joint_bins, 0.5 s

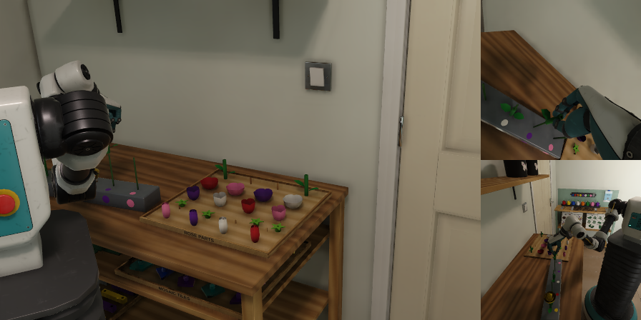R joints 46 -5 90 -32 -105 32, 571 -272 223, 0 0 -100, 70 -72 0, 3, tips 16 36 125, 24 52 126, 6 56 126, -10 41 62, -22 40 56. Torso joints 380. Base. Camera -948 -135 693, 87 -32 -37, -36 -93 -5

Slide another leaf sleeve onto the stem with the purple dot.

123 128 129 128 132 130 0 128 128 128 128 128 128 128 128 128 128 128 128 128 128 128 128 128 128 128
